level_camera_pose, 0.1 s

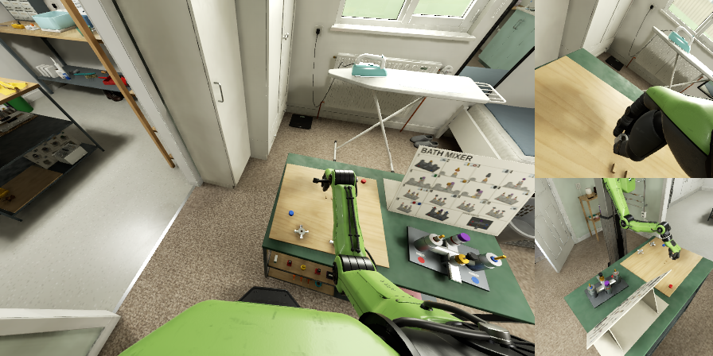R 264 676 464, 0 100 0, 26 0 97, 7, tips 15 34 125, 25 54 126, 6 57 125, -10 41 58. Base. Camera 734, 0 80 60, 100 0 0
R566669366500600500526500597007t500500500i500500500m500500500r500500500 B500500500

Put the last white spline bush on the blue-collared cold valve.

R577662364500600500539500592000t501509497i499495498m500497498r500501499
